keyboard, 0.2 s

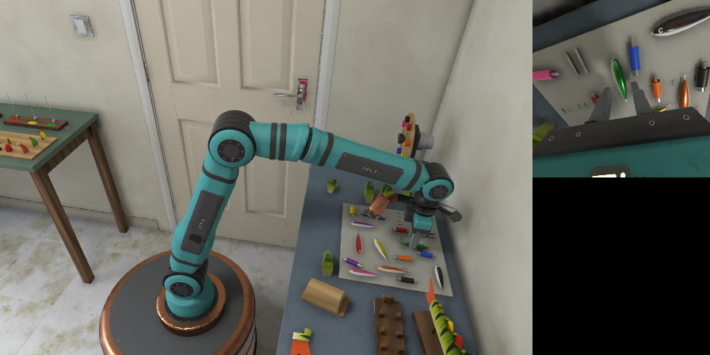R 455 834 775, 0 100 0, -27 0 -96, 34. Base. Camera 875, 0 61 79, 100 0 0

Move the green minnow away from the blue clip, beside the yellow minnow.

> a1 f9
